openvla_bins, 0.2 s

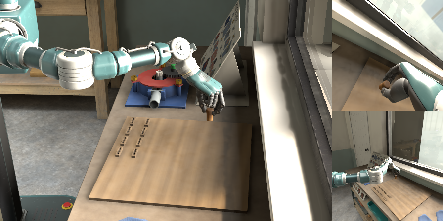R 139 -3 1703, 4 88 48, 93 14 -33, 16, tips 15 30 124, 24 61 126, 6 62 125, -10 42 56, -22 42 51. Base. Camera 906, -3 -88 -47

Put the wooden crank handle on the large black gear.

118 103 155 128 128 128 4 128 128 128 128 128 128 128 128 128 128 128 128 128 128 128 128 128 128
